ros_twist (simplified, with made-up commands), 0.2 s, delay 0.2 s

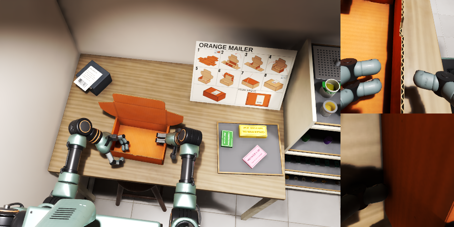R 541 -106 15, 19 45 -87, -3 89 46, 18, tips 0 -18 129, 12 17 131, -12 17 131. L 449 53 55, -15 -68 -71, -99 8 14, 32, tips 0 25 130, 12 -24 130, -12 -24 130. Base. Camera 41 -193 1398, 42 5 -91, 12 -99 0

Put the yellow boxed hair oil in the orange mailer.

right_twist: {linear: {x: -0.003, y: -0.006, z: 0.011}, angular: {x: -0.26, y: -0.39, z: -0.11}}
right_gripper: {position: 0.017}
right_thumb: {thumb_x: 0.000, thumb_y: 0.000, thumb_z: 0.000}
right_index: {index_x: 0.000, index_y: 0.000, index_z: 0.000}
right_middle: {middle_x: 0.000, middle_y: -0.006, middle_z: -0.003}
left_twist: {linear: {x: -0.001, y: 0.010, z: 0.028}, angular: {x: 0.02, y: 0.00, z: 0.03}}
left_gripper: {position: 0.032}
left_thumb: {thumb_x: 0.000, thumb_y: 0.000, thumb_z: 0.000}
left_index: {index_x: 0.000, index_y: 0.000, index_z: 0.000}
left_middle: {middle_x: 0.000, middle_y: 0.000, middle_z: 0.000}
cmd_vel: {linear: {x: 0.000, y: 0.000}, angular: {z: 0.00}}
